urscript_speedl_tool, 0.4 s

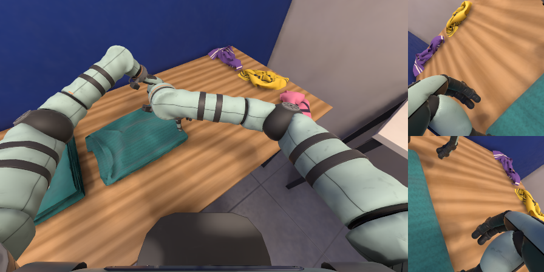R -75 437 346, -5 99 -9, 40 10 91, 52, tips 12 7 105, 18 71 105, 3 72 105. L -203 442 501, -9 99 -7, -80 -11 -59, 52, tips 12 -7 105, 18 -71 106, 3 -72 105. Base. Head 0 48. Camera 1334, 0 84 55, 100 0 0

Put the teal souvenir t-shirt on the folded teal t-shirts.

speedl(in_tool([0.031, -0.037, 0.052, 0.10, 0.03, 0.42]), a=5) # right
rq_move(90) # right
set_thumb([0.000, 0.000, 0.000]) # right
set_index([0.000, 0.000, 0.000]) # right
set_middle([0.000, 0.000, 0.000]) # right
speedl(in_tool([-0.023, 0.027, 0.041, -0.05, -0.01, 0.04]), a=5) # left
rq_move(90) # left
set_thumb([0.000, 0.000, 0.000]) # left
set_index([0.000, 0.000, 0.000]) # left
set_middle([0.000, 0.000, 0.000]) # left
set_base([0.000, 0.000, 0.000])
set_head([0.00, 0.00])
